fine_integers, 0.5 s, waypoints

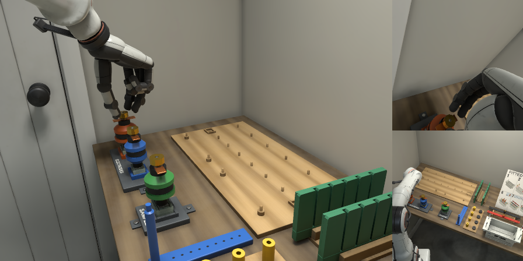R 566 51 992, 1 8 -100, 98 20 3, 32, tips 21 40 177, 34 93 178, 9 93 178, -14 57 94, -30 55 85. Camera 155 -610 1228, 65 66 -38, 69 -72 -5
56562,5132,99243,-19575,-24001,-1109,3175,2132,3991,17671,3389,9264,17788,907,9327,17802,-1391,5687,9388,-3044,5532,8477

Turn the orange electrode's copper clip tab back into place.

56157,5209,99249,-25266,-17352,-1968,3195,2147,3972,17692,3391,9258,17790,909,9347,17810,-1398,5688,9395,-3025,5600,8409
